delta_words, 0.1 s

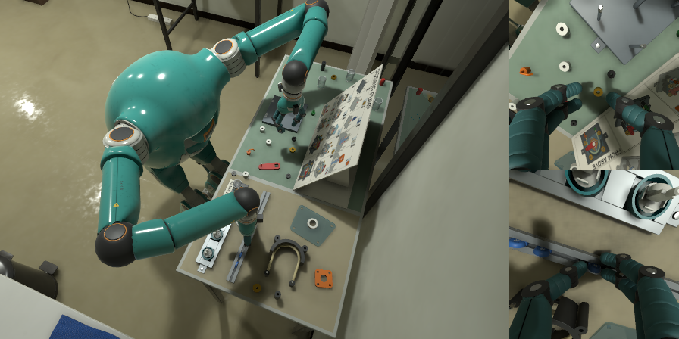R -25 936 320, 0 100 0, -2 0 100, 16, tips 0 -18 146, 12 16 147, -12 16 147. L 114 853 686, 0 100 0, 94 0 35, 30, tips 0 24 145, 12 -23 147, -12 -23 147. Base. Camera 965, 0 86 51, 100 0 0

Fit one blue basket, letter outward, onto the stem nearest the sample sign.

R down 2 tipaway 0 close 1t500501499i500500500m500500500 L right 0 open 1t500500500i500500500m500500500 B500500500
